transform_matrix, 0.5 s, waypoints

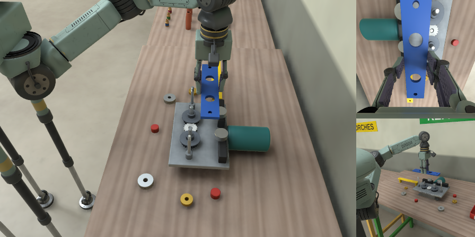R 744 -31 185, 1 1 -100, -100 0 -1, 46. Base. Camera 708 -645 670, -6 70 -71, 100 7 -1
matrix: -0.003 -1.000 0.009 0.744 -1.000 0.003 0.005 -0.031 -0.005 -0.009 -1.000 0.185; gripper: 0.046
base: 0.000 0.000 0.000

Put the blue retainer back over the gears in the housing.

matrix: -0.008 -1.000 0.003 0.699 -1.000 0.008 -0.001 -0.083 0.001 -0.003 -1.000 0.175; gripper: 0.041
base: 0.000 0.001 0.000
